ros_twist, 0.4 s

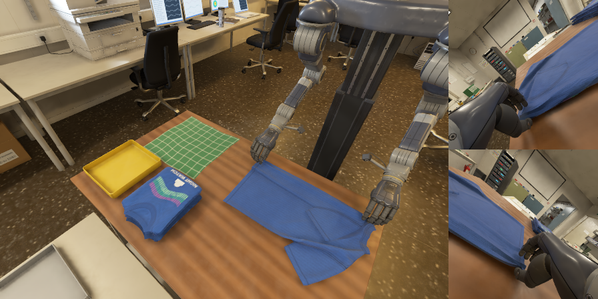R 338 -197 825, 39 -1 -92, 92 0 39, 26, tips 15 27 124, 21 67 125, 4 67 125, -12 67 122, -28 69 109. L 339 233 824, 39 -1 -92, -92 -1 -39, 25, tips 15 -27 125, 21 -67 125, 4 -67 125, -12 -68 121, -27 -69 110. Base. Camera 977 95 1514, -58 -46 -68, -63 78 1

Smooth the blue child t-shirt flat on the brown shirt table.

right_twist: {linear: {x: -0.006, y: -0.004, z: 0.015}, angular: {x: 0.01, y: 0.07, z: 0.00}}
right_gripper: {position: 0.036}
right_thumb: {thumb_x: 0.000, thumb_y: -0.010, thumb_z: -0.001}
right_index: {index_x: 0.000, index_y: 0.010, index_z: 0.001}
right_middle: {middle_x: 0.000, middle_y: 0.011, middle_z: 0.000}
right_ring: {ring_x: 0.000, ring_y: 0.011, ring_z: 0.000}
right_little: {little_x: 0.000, little_y: 0.011, little_z: 0.000}
left_twist: {linear: {x: -0.007, y: 0.003, z: 0.012}, angular: {x: 0.01, y: 0.07, z: 0.00}}
left_gripper: {position: 0.036}
left_thumb: {thumb_x: 0.000, thumb_y: 0.010, thumb_z: -0.001}
left_index: {index_x: 0.000, index_y: -0.012, index_z: 0.000}
left_middle: {middle_x: 0.000, middle_y: -0.012, middle_z: 0.000}
left_ring: {ring_x: 0.000, ring_y: -0.009, ring_z: 0.001}
left_little: {little_x: 0.000, little_y: -0.011, little_z: 0.000}
cmd_vel: {linear: {x: 0.000, y: 0.000}, angular: {z: 0.000}}
